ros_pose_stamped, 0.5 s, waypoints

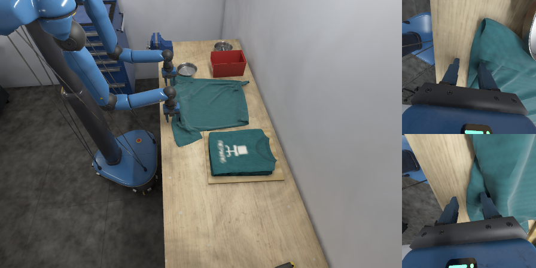R 423 -153 899, 0 0 -100, 100 2 0, 52. L 422 177 899, 0 0 -100, 100 2 0, 44. Base. Camera 464 -1059 1991, 9 58 -81, 99 -12 3
right_pose: {position: {x: 0.4234, y: -0.1532, z: 0.8988}, orientation: {x: 0.701, y: 0.714, z: -0.002, w: 0.000}}
right_gripper: {position: 0.0516}
left_pose: {position: {x: 0.4218, y: 0.1771, z: 0.8994}, orientation: {x: 0.699, y: 0.715, z: 0.000, w: 0.001}}
left_gripper: {position: 0.0441}
base: {forward: 0.0000, left: 0.0000, turn_left: 0.000}

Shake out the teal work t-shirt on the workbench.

right_pose: {position: {x: 0.4235, y: -0.1534, z: 0.8959}, orientation: {x: 0.701, y: 0.714, z: 0.000, w: 0.001}}
right_gripper: {position: 0.0511}
left_pose: {position: {x: 0.4219, y: 0.1770, z: 0.8971}, orientation: {x: 0.699, y: 0.715, z: 0.000, w: 0.002}}
base: {forward: 0.0001, left: -0.0001, turn_left: -0.001}
